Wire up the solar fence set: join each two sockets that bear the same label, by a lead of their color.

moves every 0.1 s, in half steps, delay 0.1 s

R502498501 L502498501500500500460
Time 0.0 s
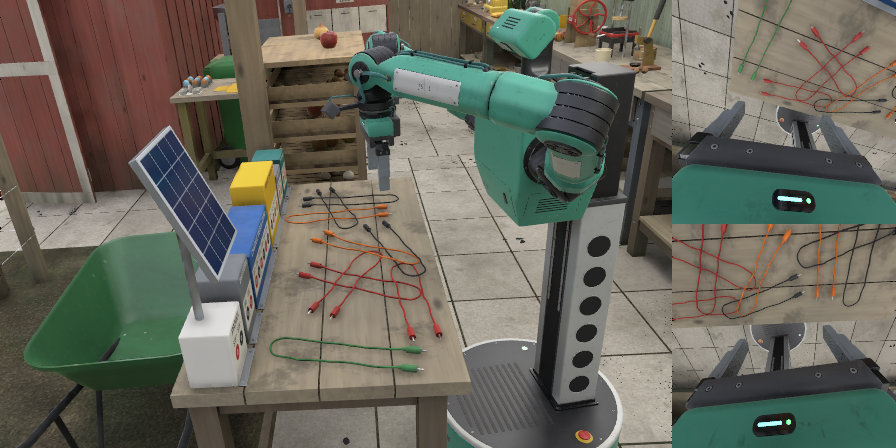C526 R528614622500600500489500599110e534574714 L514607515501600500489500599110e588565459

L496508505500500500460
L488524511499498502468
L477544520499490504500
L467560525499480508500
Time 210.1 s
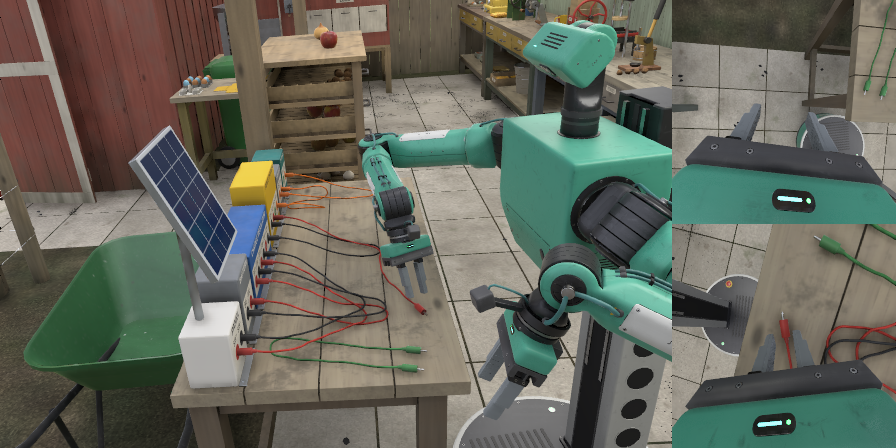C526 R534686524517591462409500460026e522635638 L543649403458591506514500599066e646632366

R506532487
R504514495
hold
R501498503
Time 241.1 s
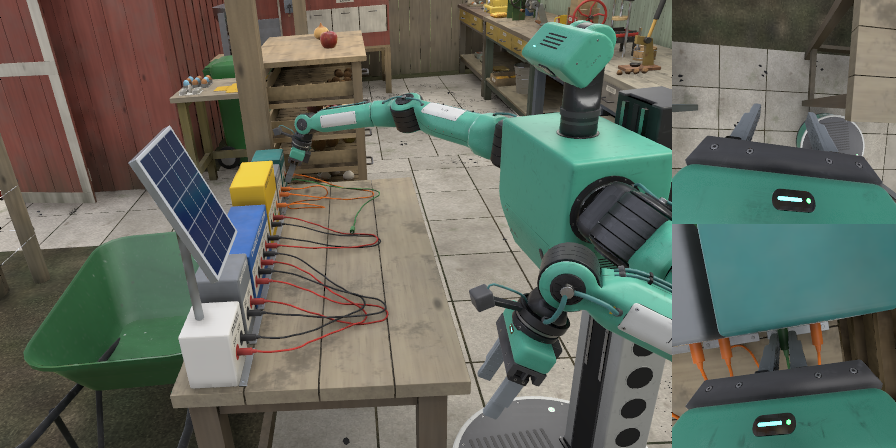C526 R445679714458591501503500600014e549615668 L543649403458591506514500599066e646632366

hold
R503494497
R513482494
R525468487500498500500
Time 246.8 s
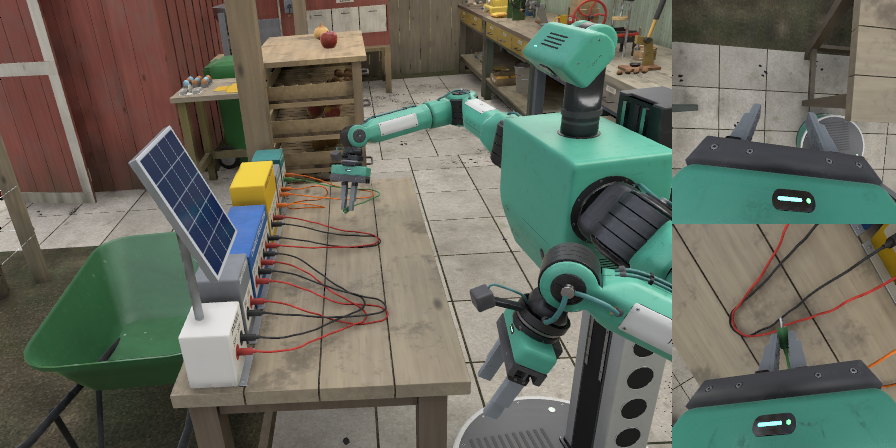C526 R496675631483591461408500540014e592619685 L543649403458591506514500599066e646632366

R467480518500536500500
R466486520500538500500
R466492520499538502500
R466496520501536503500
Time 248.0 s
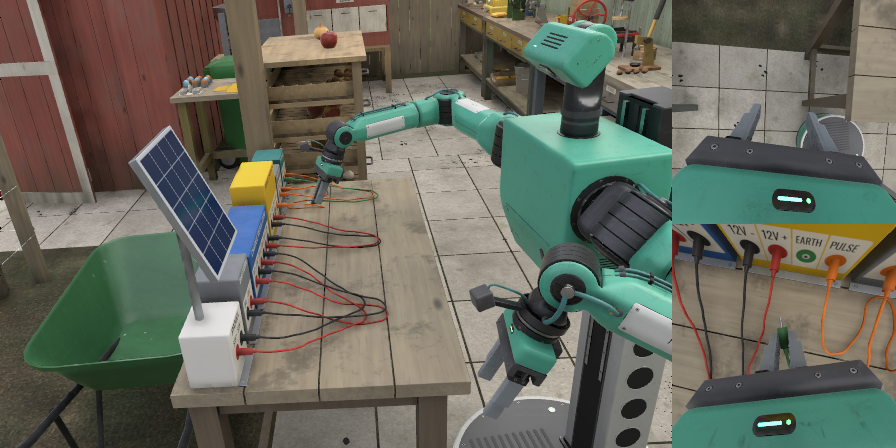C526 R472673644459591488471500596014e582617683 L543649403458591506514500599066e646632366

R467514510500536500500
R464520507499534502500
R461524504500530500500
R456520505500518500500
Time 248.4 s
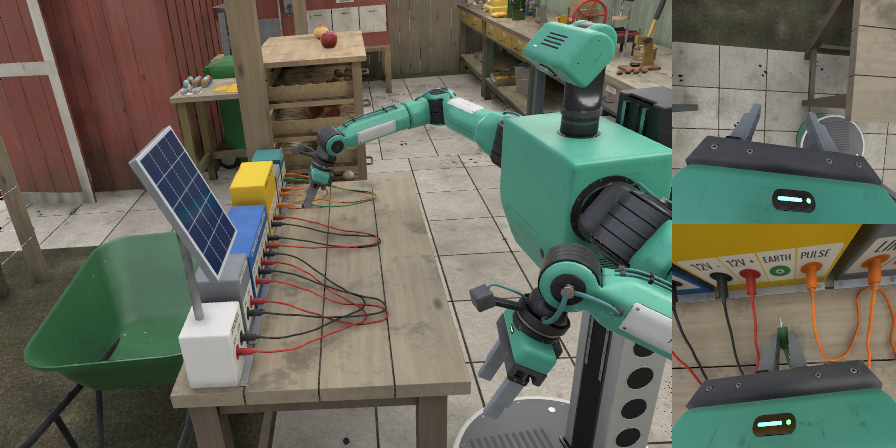C526 R464677646458591498496500600014e575616681 L543649403458591506514500599066e646632366

R455512502502508501500
R466506501
R479500499
R492496499
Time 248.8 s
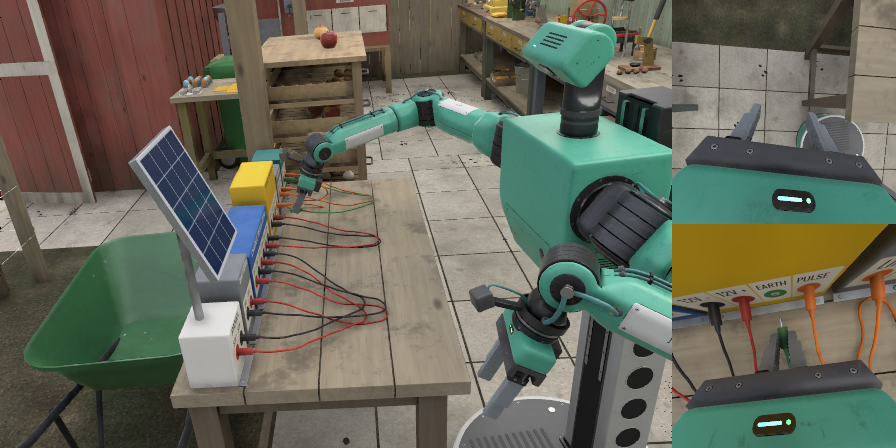C526 R456680647458591501502499600014e565615677 L543649403458591506514500599066e646632366

hold
hold
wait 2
R496498501499500497500
R485498499498502493500
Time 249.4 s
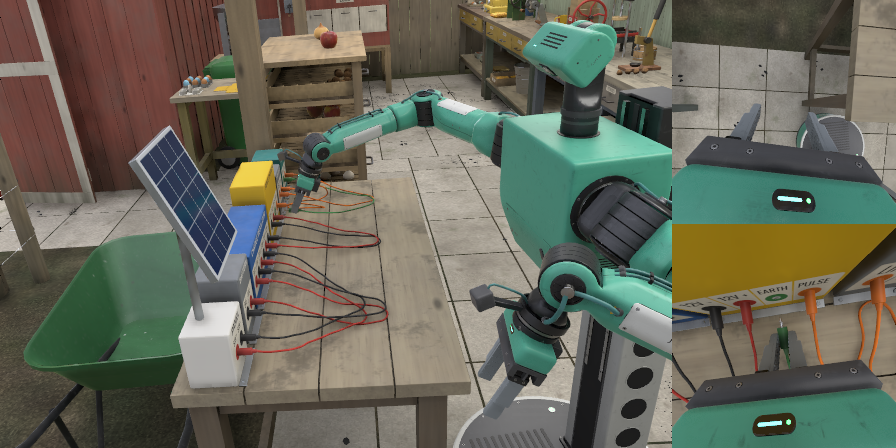C526 R454679647458591501502499600014e564615677 L543649403458591506514500599066e646632366

R475500498499502491500
R473500498500500494500
R477498501
R483498501
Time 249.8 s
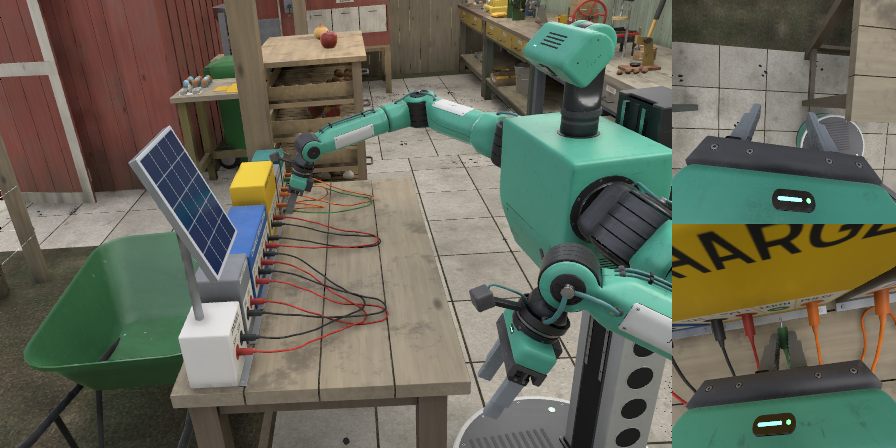C526 R450680646463593501503500600014e558614674 L543649403458591506514500599066e646632366

R487498502
R485498499
R483498501
R482498503
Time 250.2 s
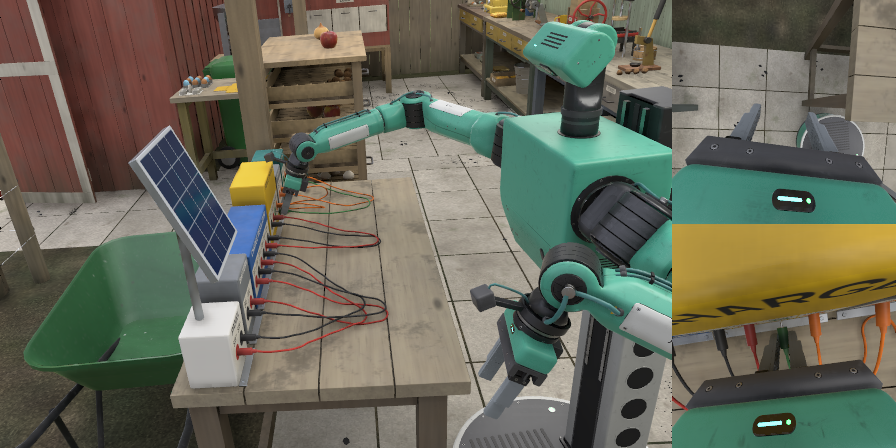C526 R446680646463593500502500600014e555614672 L543649403458591506514500599066e646632366

R480498502
R476498503
R478498503
R482498503
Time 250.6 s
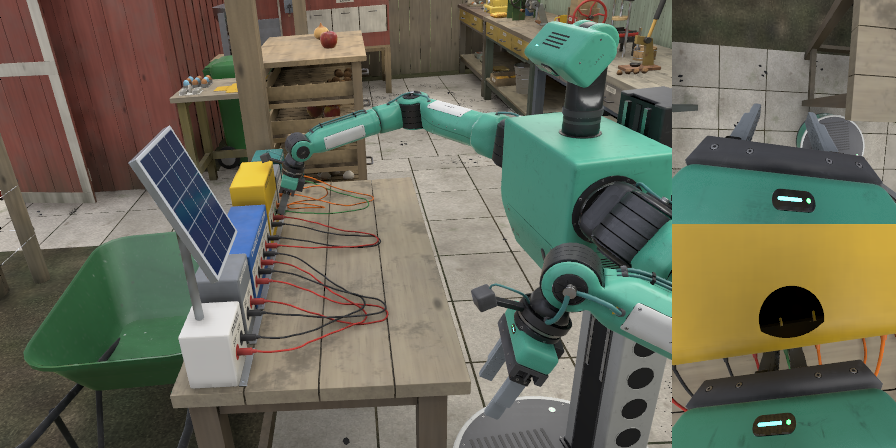C526 R445679646464593501502500600014e552614670 L543649403458591506514500599066e646632366

hold
hold
R495500503
R506500502
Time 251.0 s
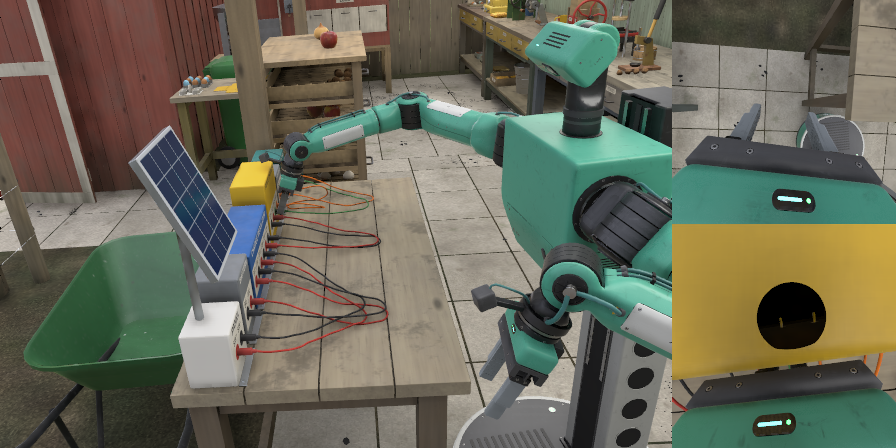C526 R444679646465594500502500600014e551614670 L543649403458591506514500599066e646631365

R508498501
R506498500499500502500
hold
hold
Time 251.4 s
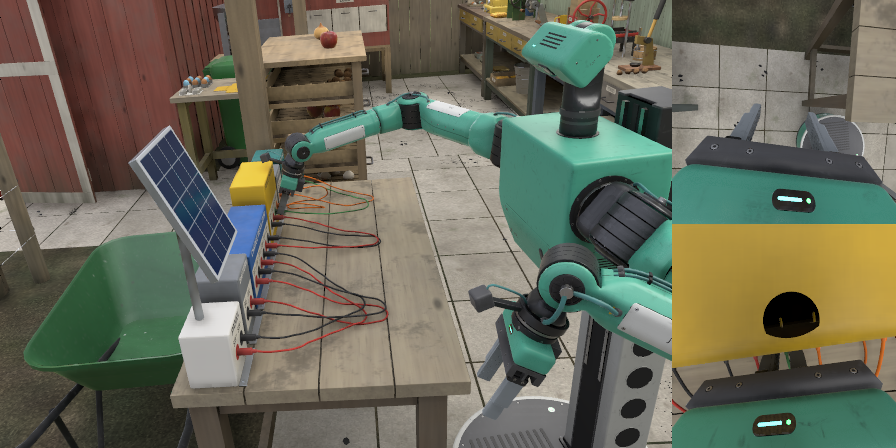C526 R444679646464593501502500600014e553615671 L543649403458591506514500599066e646632366

R503496499
hold
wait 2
R506496502500500500516
hold
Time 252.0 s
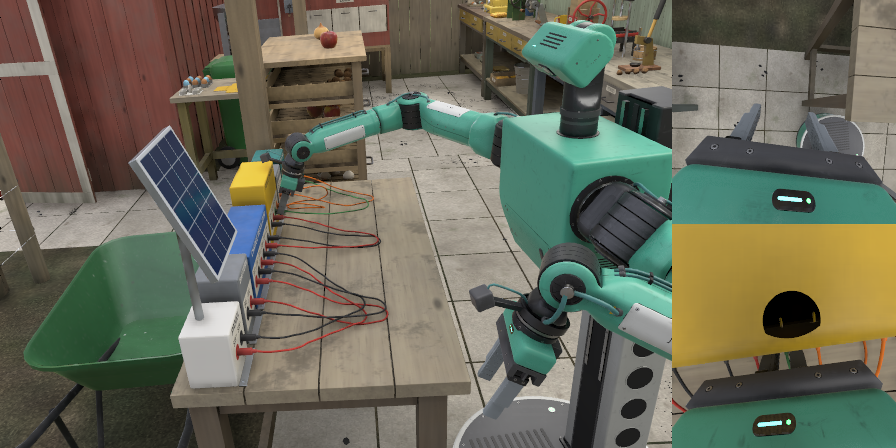C526 R444679646464593500502500600014e553615671 L543649403458591506514500599066e646632366

hold
R503498499
hold
R509486499
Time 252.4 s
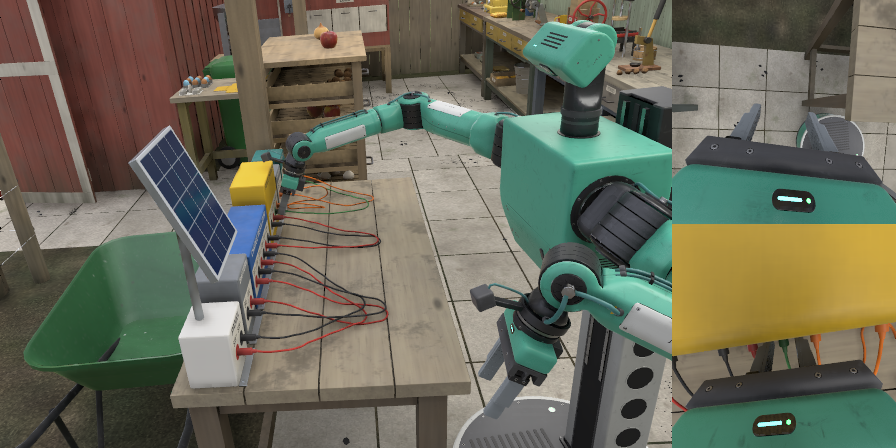C526 R445679647464593500502500600030e553615671 L543649403458591506514500599066e646632366

R519468500501500503500
R535448501
R551434500500500500536
R566426498
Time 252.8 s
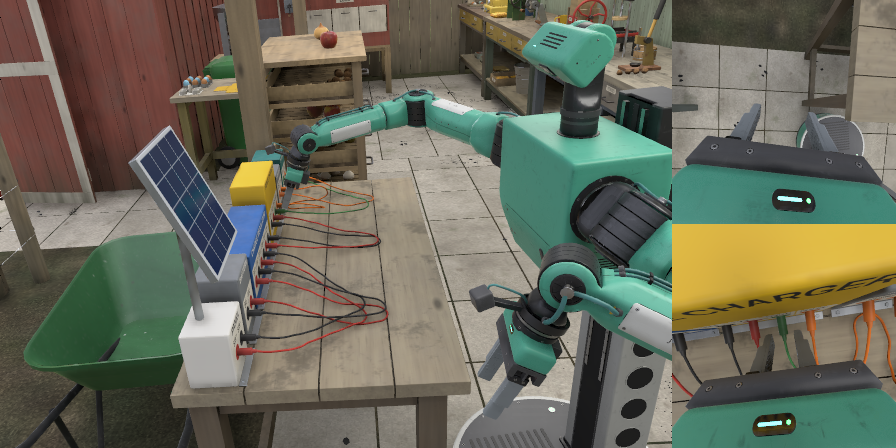C526 R450672646463593501502500600031e558614673 L543649403458591506514500599066e646632366

R577430498
R585436498
R587440497
R585444498
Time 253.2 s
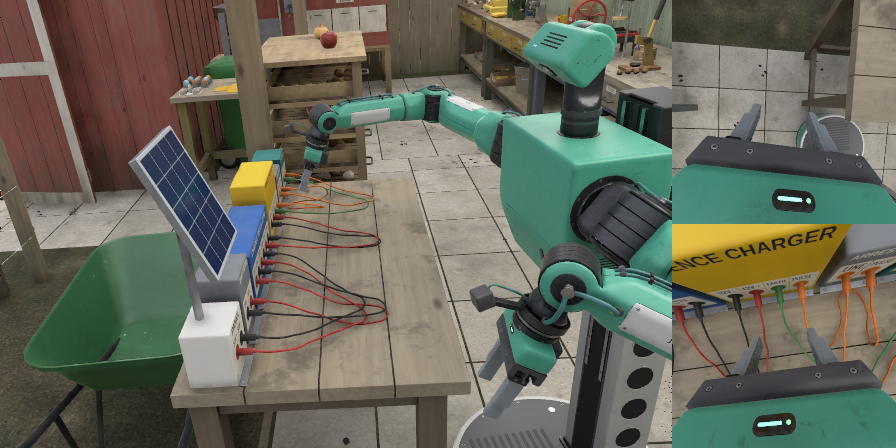C526 R466658646463593501502500600066e571613679 L543649403458591506514500599066e646632366

R578450498
R562462497
R542472499
R523484499
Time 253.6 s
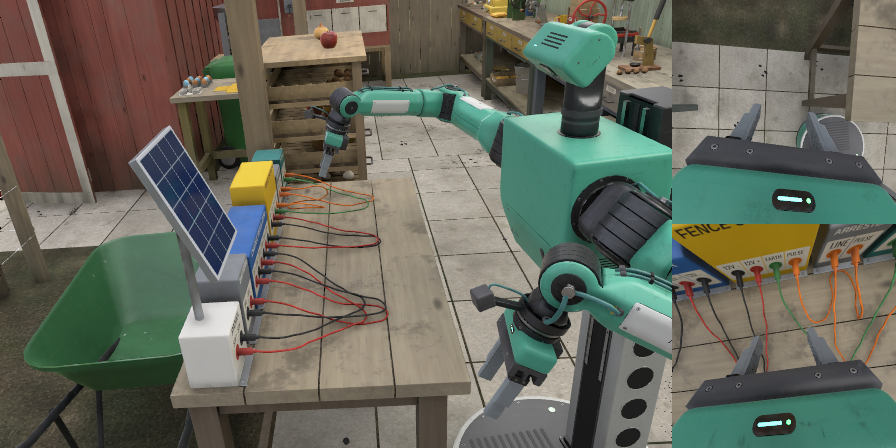C526 R481648646463593501502500600066e583615683 L543649403458591506514500599066e646632366

hold
hold
hold
hold
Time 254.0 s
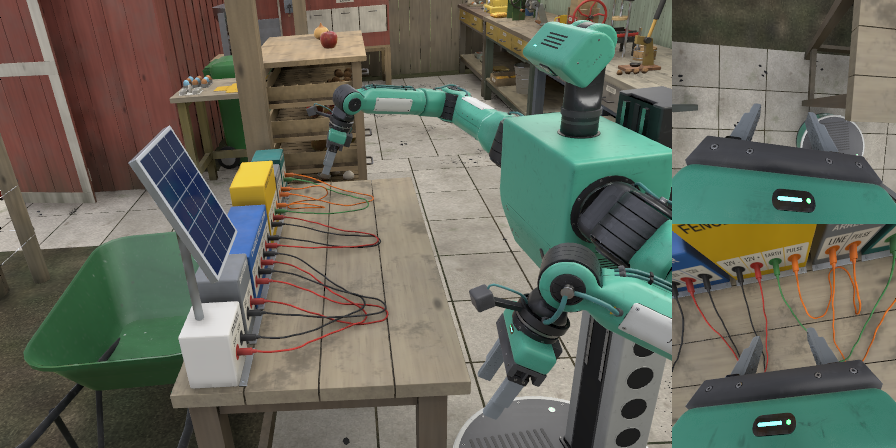C526 R482647646463593501502500600066e585615683 L543649403458591506514500599066e646632366

hold
R500500500
hold
hold
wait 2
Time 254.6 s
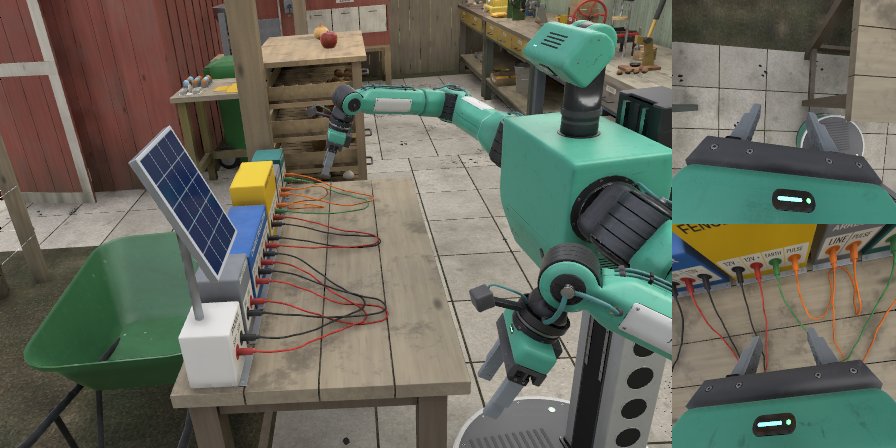C526 R482647646463593501502500600066e585615683 L543649403458591506514500599066e646632366

hold
hold
hold
hold
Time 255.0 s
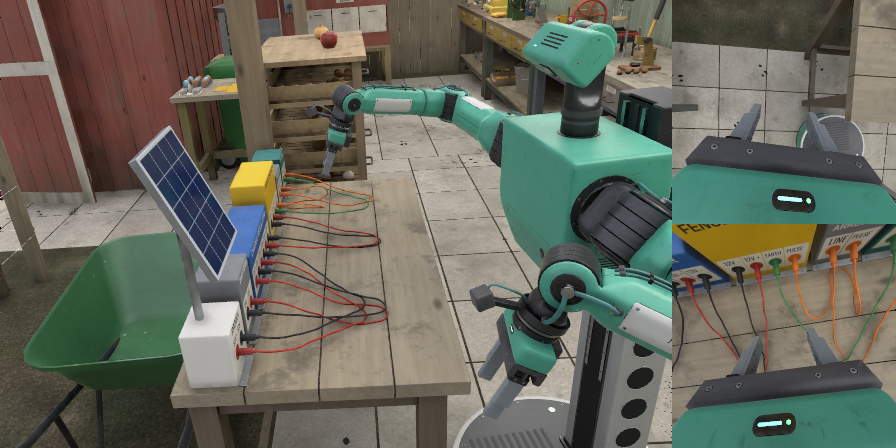C526 R482647646463593501502500600066e585615683 L543649403458591506514500599066e646632366

hold
hold
hold
hold
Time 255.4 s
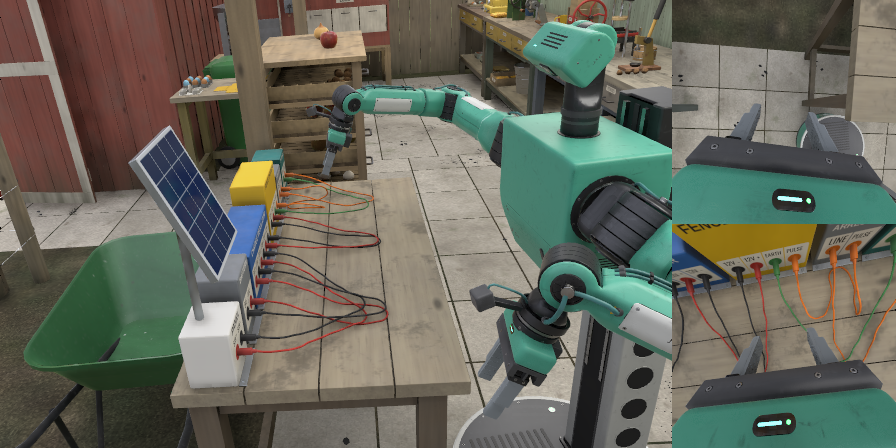C526 R482647646463593501502500600066e585615683 L543649403458591506514500599066e646632366

done
